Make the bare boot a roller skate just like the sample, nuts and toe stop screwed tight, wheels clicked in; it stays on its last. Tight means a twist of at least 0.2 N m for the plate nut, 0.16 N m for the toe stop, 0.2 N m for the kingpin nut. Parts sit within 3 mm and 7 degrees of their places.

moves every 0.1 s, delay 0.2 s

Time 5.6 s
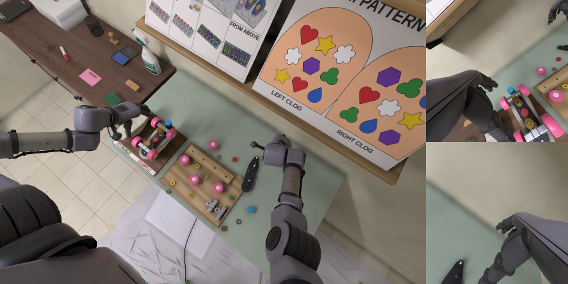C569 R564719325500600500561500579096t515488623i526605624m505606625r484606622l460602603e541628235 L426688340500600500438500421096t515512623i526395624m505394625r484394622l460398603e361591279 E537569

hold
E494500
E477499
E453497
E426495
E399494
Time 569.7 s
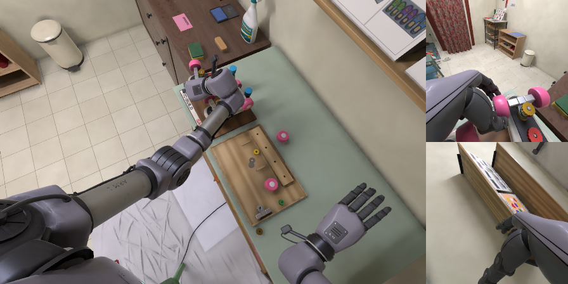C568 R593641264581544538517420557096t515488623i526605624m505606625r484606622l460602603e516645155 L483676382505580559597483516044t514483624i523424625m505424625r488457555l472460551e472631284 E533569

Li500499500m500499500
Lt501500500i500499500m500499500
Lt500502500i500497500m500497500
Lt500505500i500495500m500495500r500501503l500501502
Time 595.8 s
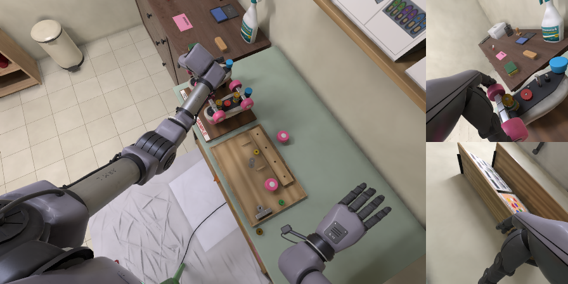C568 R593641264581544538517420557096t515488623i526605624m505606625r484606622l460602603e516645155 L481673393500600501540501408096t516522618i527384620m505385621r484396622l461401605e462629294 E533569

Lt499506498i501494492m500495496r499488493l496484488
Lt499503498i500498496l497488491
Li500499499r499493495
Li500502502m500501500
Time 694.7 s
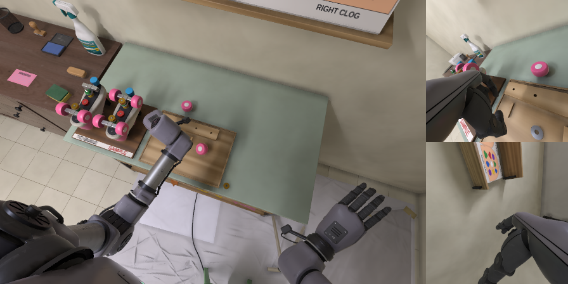C569 R591642260583544535519420557096t515488623i526605624m505606625r484606622l460602603e510646155 L454696340498600501553502415017t516475609i523432609m505456574r489460566l473462559e433652245 E533569

L518526492500507499500
L512518495500505499500
L506510497
hold
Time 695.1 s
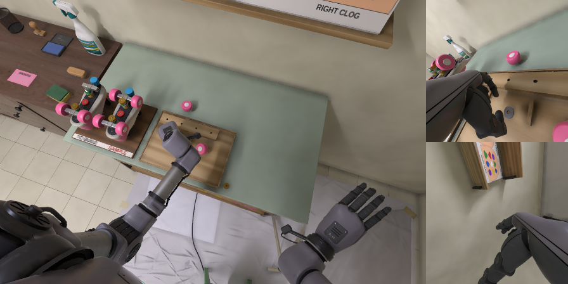C569 R591642260583544535519420557096t515488623i526605624m505606625r484606622l460602603e510646155 L463708336500600500543500410017t516475609i523432609m505456574r489460566l473462559e438652240 E533569

hold
L500501500t500501500i500499501
L499505500t500502500i500498501
L498509500i500498500
L498512500
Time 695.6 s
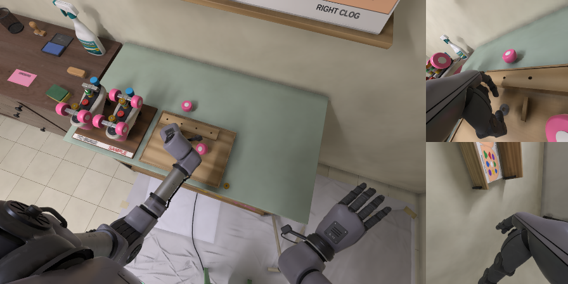C569 R591642260583544535519420557096t515488623i526605624m505606625r484606622l460602603e511646155 L463709336500600500543500410017t516476609i523431610m505456574r489460566l473462559e438652240 E533569

L499513500
L500511500
L500509500
L500505500
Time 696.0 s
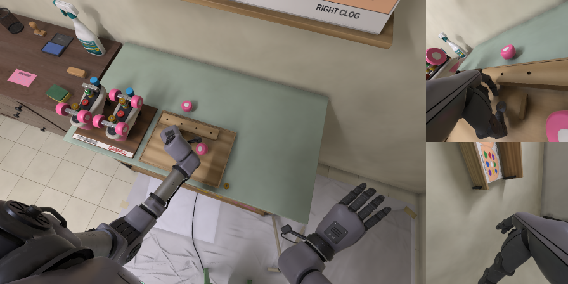C569 R591642260583544535519420557096t515488623i526605624m505606625r484606622l460602603e511646155 L462714336500600500543500409019t516477609i523430609m505456574r489460566l473462559e437652241 E533569

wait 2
Lt500497500i500503500
Lt500495500i500504500
L500501499
Li500504501
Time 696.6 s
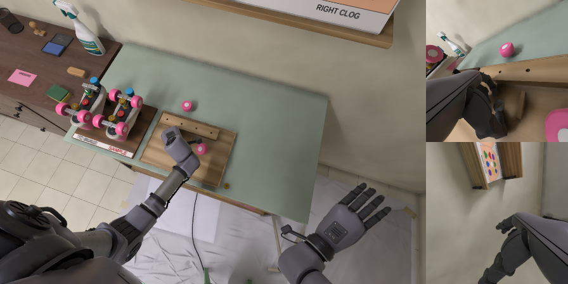C569 R591642260583544535519420557096t515488623i526605624m505606625r484606622l460602603e511646155 L463716336500600500543500409016t516475608i523432609m505456574r489460566l473462559e437652241 E533569

Li500504501
Li500504501
Lt500503500i500500501
Lt500500499i500501499m500500499r500500499l500500499
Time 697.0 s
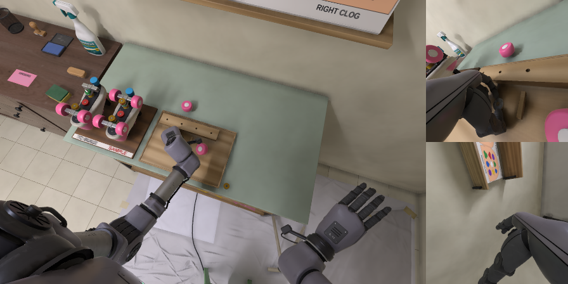C569 R591642260583544535519420557096t515488623i526605624m505606625r484606622l460602603e511646155 L463715336500600500543500410012t516473608i522436610m505456574r489460566l473462559e437652241 E533569

Lt500498499i500503498m500500497r500500497l500500497
Lt500495499i499505498
Li500504499m500500497r500500497
Lm500500497r500500497l500500498
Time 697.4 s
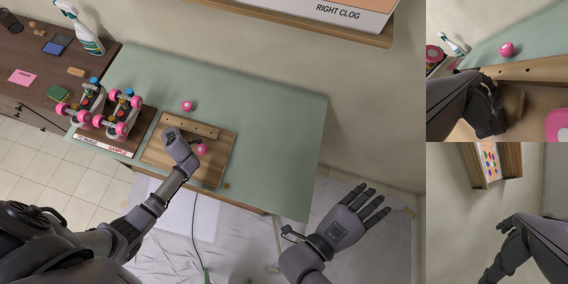C569 R591642260583544535519420557096t515488623i526605624m505606625r484606622l460602603e511646155 L463716336500600500543500410011t516473607i522438609m505456572r489460563l473462557e437652241 E533569

Lm500500497l500500498
Lm500500497r500500497l500500498
Lm500500497l500499498
hold
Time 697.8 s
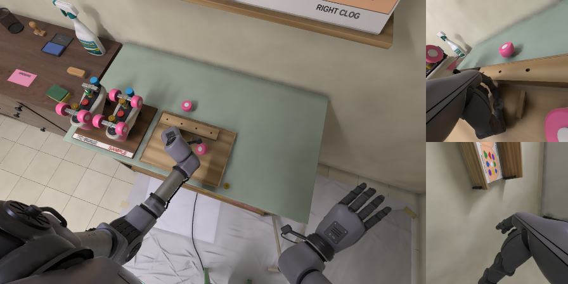C569 R591642260583544535519420557096t515488623i526605624m505606625r484606622l460602603e511646155 L463715336500600500543500410011t516472608i522438609m505456568r489460560l473462555e437652241 E533569

Lm500500497r500499499l500499498
hold
hold
Lm500499499r500499499l500499499
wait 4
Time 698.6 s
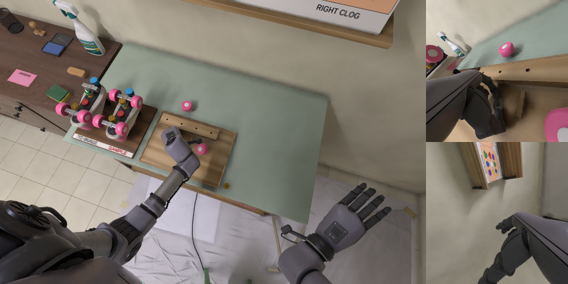C569 R591642260583544535519420557096t515488623i526605624m505606625r484606622l460602603e511646155 L463715336500600500543500410011t516472608i522438609m505455564r488458557l472460552e437652241 E533569

hold
L500499500
L500497500
L500495500t501496499i500504499
L500493500
L500493500
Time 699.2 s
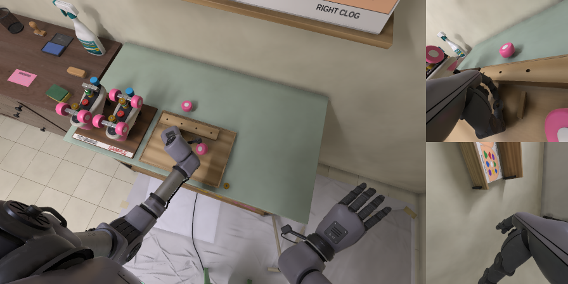C569 R591642260583544535519420557096t515488623i526605624m505606625r484606622l460602603e511646155 L463714336500600500543500410009t515471608i522439609m505455564r488458557l472460552e437652241 E533569

L500494500t501495499i500504499
Lt500495499
hold
hold
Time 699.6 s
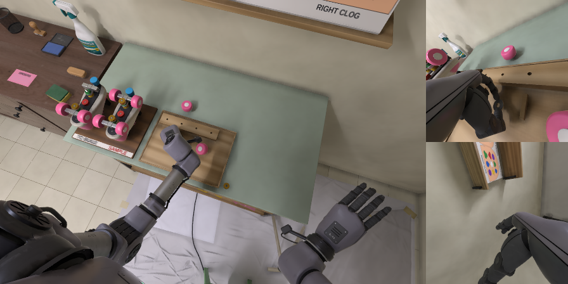C569 R591642260583544535519420557096t515488623i526605624m505606625r484606622l460602603e511646155 L462712336500600500543500410009t516471608i522439610m505455564r488458557l472460552e437652240 E533569

L496493503500499500500
L490486505500497500500
L484478507500494500500
L479471509500492500500
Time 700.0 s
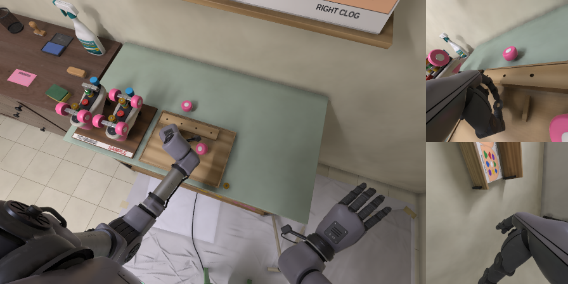C569 R591642260583544535519420557096t515488623i526605624m505606625r484606622l460602603e511646155 L460709337500600500545500410009t515471608i522439610m505455564r488458557l472460552e436652241 E533569

L473462513500490500500
L468456515500488500500
L465453516500487500500
L465452516499487500500
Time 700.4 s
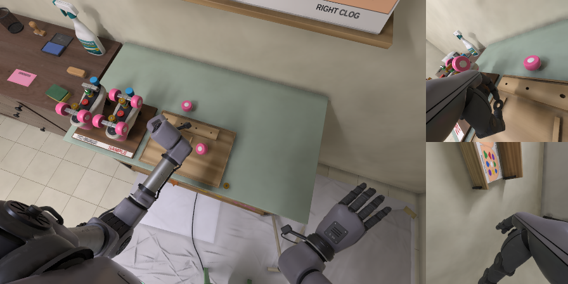C569 R591642260583544535519420557096t515488623i526605624m505606625r484606622l460602603e511646155 L449693342501600501557500418009t515471608i522439610m505455564r488458557l472460552e427652248 E533569

L464452516499487501500
L462456517499486501500
L455469520499486501500
L449483523500486501500
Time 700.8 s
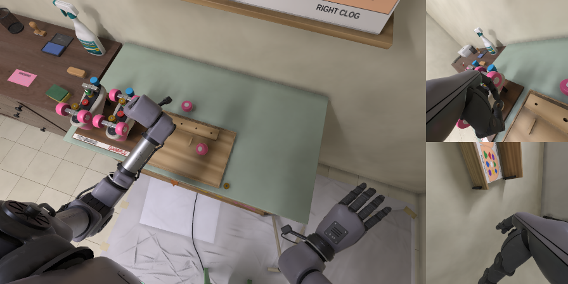C569 R591642260582544535519420557096t515488623i526605624m505606625r484606622l460602603e511646154 L433673349501600500573500432009t515471608i522439610m505455564r488458557l472460552e412647263 E533569

L445492524500486500500
L444498525499487500500
L445501525500487500500
L446503524500487500500
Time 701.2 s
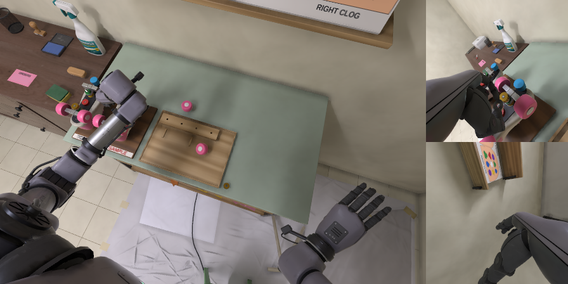C569 R591642260582544535519420557096t515488623i526605624m505606625r484606622l460602603e511646154 L410669360501600500585499448009t515471608i522439610m505455564r488458557l472460552e390632276 E533569

L446505524500487500500
L449505523501488501500
L454506520501489501500
L463505516500492500500
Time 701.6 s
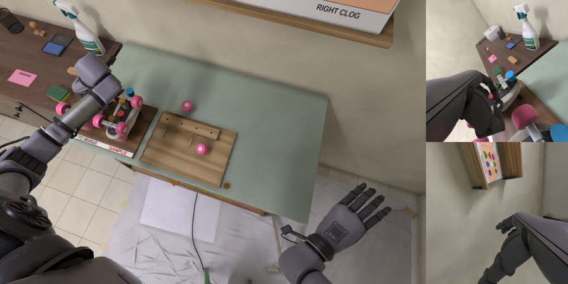C569 R591642260582544535519420557096t515488623i526605624m505606625r484606622l460602603e511646154 L387671371501600500594499466009t515471608i522439610m505455564r488458557l472460552e382620284 E533569

L474504512500494500500
L484502508501496501500
L493502503
hold
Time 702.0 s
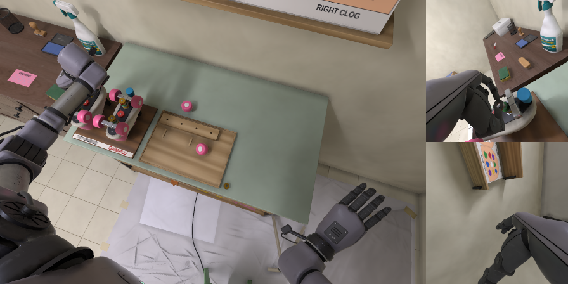C569 R591642260583544535519420557096t515488623i526605624m505606625r484606622l460602603e511646155 L374672377501600500597499476009t515471608i522439610m505455564r488458557l472460552e384619289 E533569

hold
hold
hold
hold
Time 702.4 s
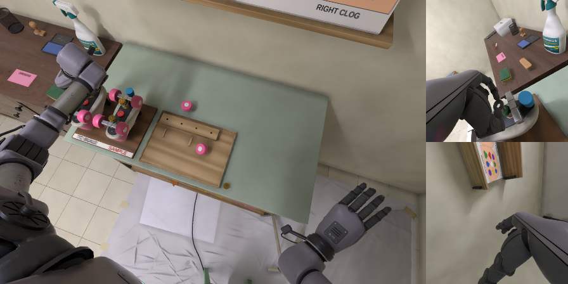C569 R591642260583544535519420557096t515488623i526605624m505606625r484606622l460602603e511646155 L374673377501600500597500476009t515471608i522439610m505455564r488458557l472460552e384619289 E533569

L500503500
L499506500500500501500
L499505500
hold
hold
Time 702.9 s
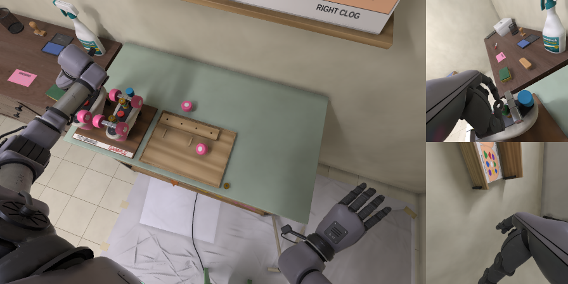C569 R591642260583544535519420557096t515488623i526605624m505606625r484606622l460602603e511646155 L373674377500600500597500476009t515471608i522439610m505455564r488458557l472460552e386620289 E533569

hold
L500501500t502496498i500505497
L500502500499500499500
L500504500
L500504500
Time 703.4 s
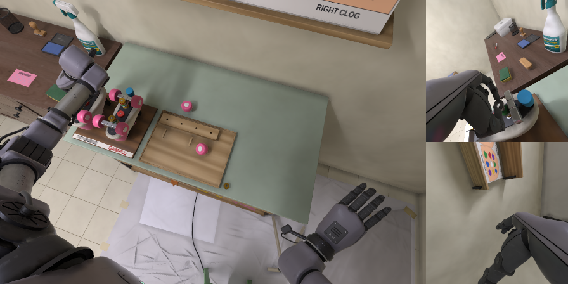C569 R591642260583544535519420557096t515488623i526605624m505606625r484606622l460602603e511646155 L373675377500600500597500476009t515471608i522439610m505455564r488458557l472460552e386620289 E533569

L500500500
hold
hold
hold
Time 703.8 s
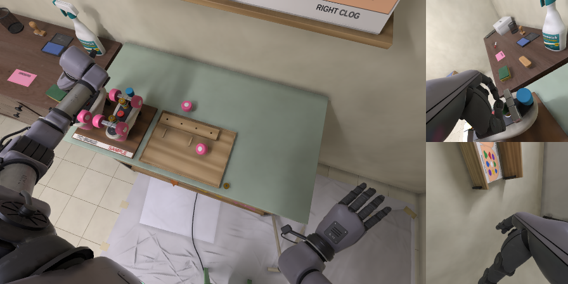C569 R591642260583544535519420557096t515488623i526605624m505606625r484606622l460602603e511646155 L373675377501600499597499476009t516472608i522440609m505455564r488458557l472460552e386620289 E533569

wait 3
L500501500
L500504500
L500506500
L500506500
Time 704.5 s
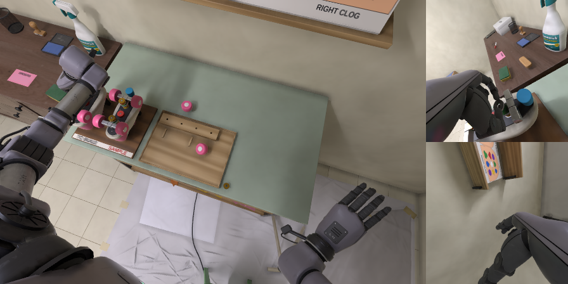C569 R591642260583544535519420557096t515488623i526605624m505606625r484606622l460602603e511646155 L373676377500600499597499476009t516472608i522440609m505455564r488458557l472460552e387621289 E533569

L500505500
L500505500
L500504500
hold
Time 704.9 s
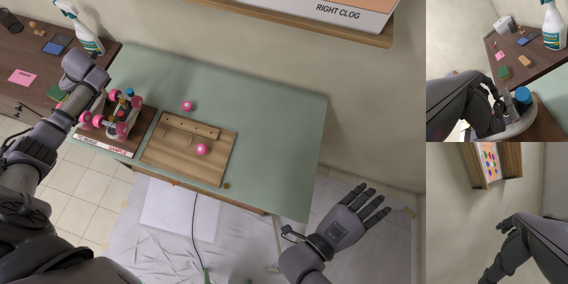C569 R591642260583544535519420557096t515488623i526605624m505606625r484606622l460602603e511646155 L373678377501600499597499476009t516472608i522440609m505455564r488458557l472460552e388622289 E533569

hold
Lt501496499i500503499
Lt500499500i500501500
Lt500501500i500499500
hold
Lt500502500i500498500
L500500500t500502500
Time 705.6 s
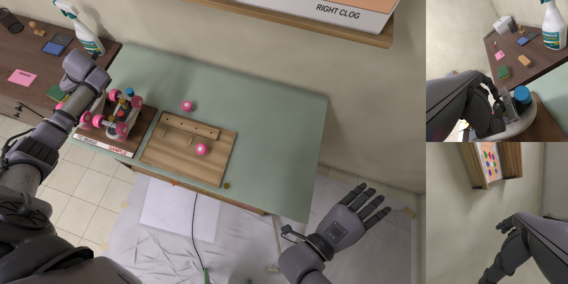C569 R591642260583544535519420557096t515488623i526605624m505606625r484606622l460602603e511646155 L373679377500600499597499476010t516472608i522439609m505455564r488458557l472460552e388622289 E533569

Lt500504500i500496500
Lt500505500i501493500m500501503r500501503l500501503
Lt500502500m500501507r500501505l500501504
Lm500501507r500501506l500502505
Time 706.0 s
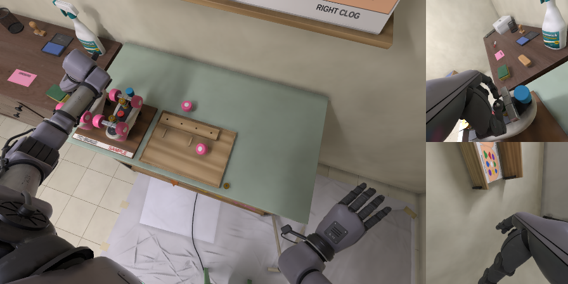C569 R591642260583544535519420557096t515488623i526605624m505606625r484606622l460602603e511646155 L373679377501600499597499476016t516476608i523435609m505455564r488459558l472461552e389622289 E533569

Lm500500506r500501505l500501504
Lm500500504l500501504
L500498500r500500502
L500494500
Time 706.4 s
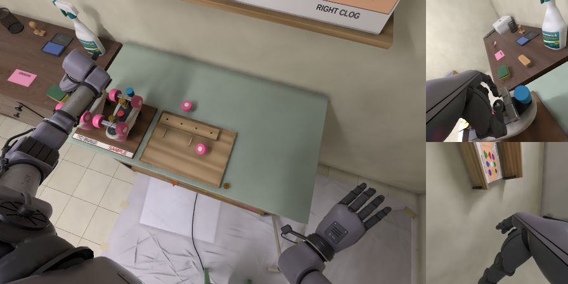C569 R591642260583544535519420557096t515488623i526605624m505606625r484606622l460602603e511646155 L373679377501600499597499476018t516476608i523431609m505456573r489460565l473462558e389622289 E533569

L500490500r500500501
L500486500
L500483500
L500485500
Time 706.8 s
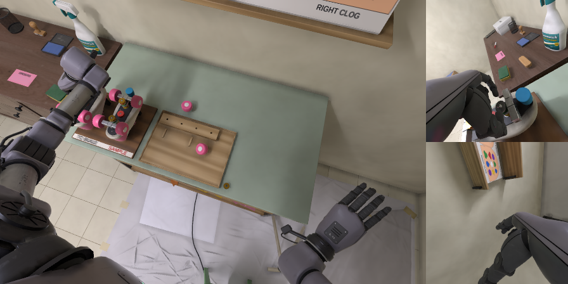C569 R591642260583544535519420557096t515488623i526605624m505606625r484606622l460602603e511646155 L373675377500600500597500476018t516476608i523431609m505456574r489460566l473463559e386620289 E533569

L500490500
L500495500
hold
hold
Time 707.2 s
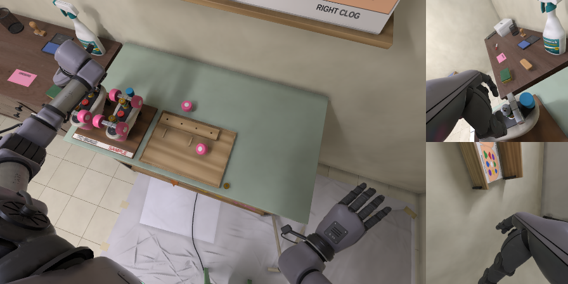C569 R591642260583544535519420557096t515488623i526605624m505606625r484606622l460602603e511646155 L374670377500600500597499476018t516476608i523431609m505456574r489460566l473463559e383617289 E533569

hold
B497500496
B490499486
B480499472
L500501498 B469499458
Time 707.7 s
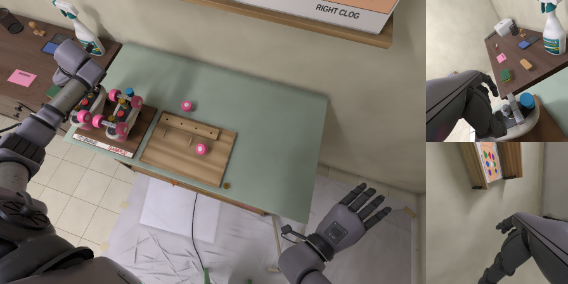C569 R591642259583544534520420556096t515488623i526605624m505606625r484606622l460602603e509646153 L374670378501600500597499475018t516476608i523431609m505456574r489460566l473463559e384617290 E533569

B461500447
B455500437
B451500431
B448500427
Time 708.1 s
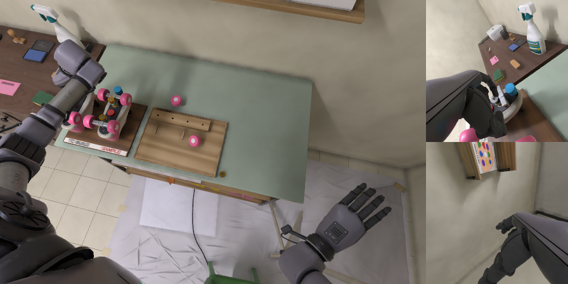C568 R595646256583544533520420556096t515488623i526605624m505606625r484606622l460602603e509650149 L380674378500600499596499473018t516476608i523431609m505456574r489460566l473463559e389621290 E533569

B449500428
B452501431
B455501436
B461500445
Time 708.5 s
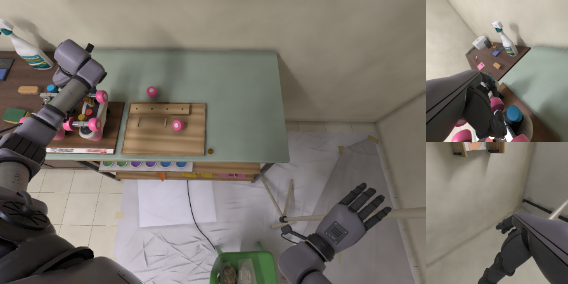C568 R594643258583544533521420556096t515488623i526605624m505606625r484606622l460602603e508647152 L380671382500600499596500473018t516476608i523431609m505456574r489460566l473463559e389618294 E533569

B468499456
B478499469
B488500482
hold
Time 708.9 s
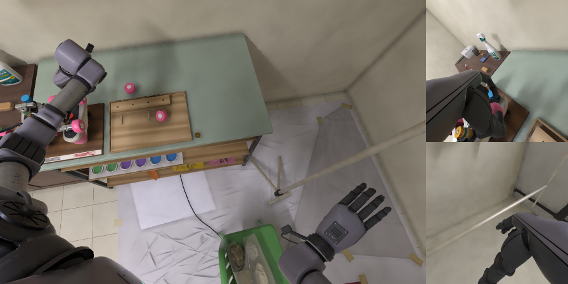C569 R595641256583544535519420557096t515488623i526605624m505606625r484606622l460602603e513645150 L378669374500600499597500475018t516476608i523431609m505456574r489460566l473463559e388617287 E533569

hold
hold
hold
hold
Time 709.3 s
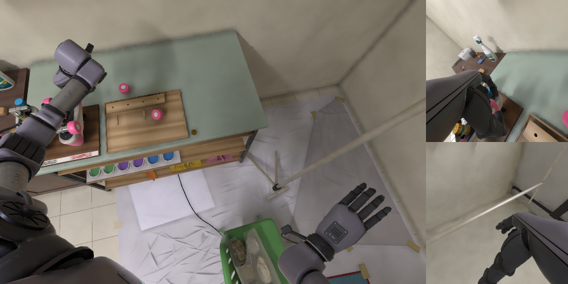C568 R591639262582544537518420557096t515488623i526605624m505606625r484606622l460602603e513644155 L371667375500600500598499478018t516476608i523431609m505456574r489460566l473463559e383615287 E533569

hold
L507503498500503500500t500501500i500498500
L515506496500506500500
L526510493500509500500
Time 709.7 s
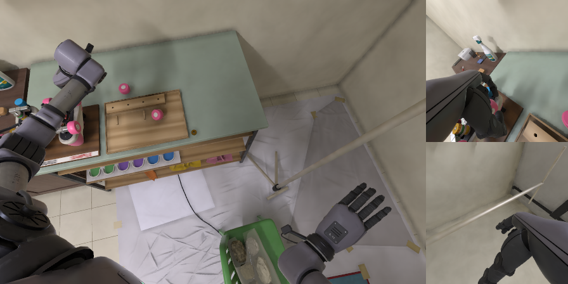C568 R591640262582544537518420557096t515488623i526605624m505606625r484606622l460602603e513644155 L372667374500600500597499477018t516476608i523431609m505456574r489460566l473463559e383615286 E533569

L534514491500513500500
L544517489500516500500
L550520487500518500500
L553521486500520499500
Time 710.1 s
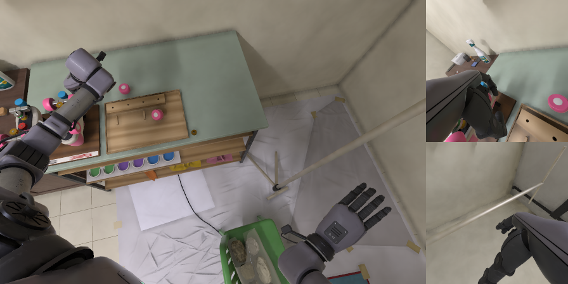C568 R591640262582544537518420557096t515488623i526605624m505606625r484606622l460602603e513644155 L384672371500600499592500461019t516477608i523429609m505456574r489460566l473463559e386622280 E533569

L554521485500521499500
L555521485500521500500
L554521486500520500500
L554521487500520499500
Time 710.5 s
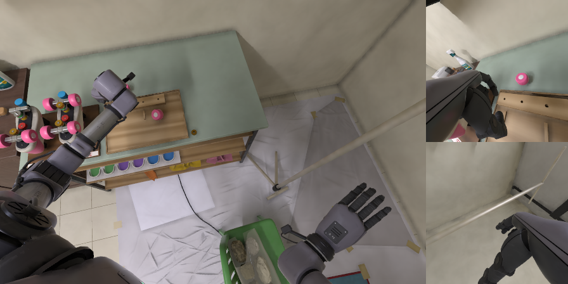C568 R591640262582544536518420557096t515488623i526605624m505606625r484606622l460602603e513644155 L408681365500600499576500435019t516477608i523429609m505456574r489460566l473463559e398635271 E533569

L554522486500520499500
L553521486501520499500
L555521485501521499500
L554521485500521499500
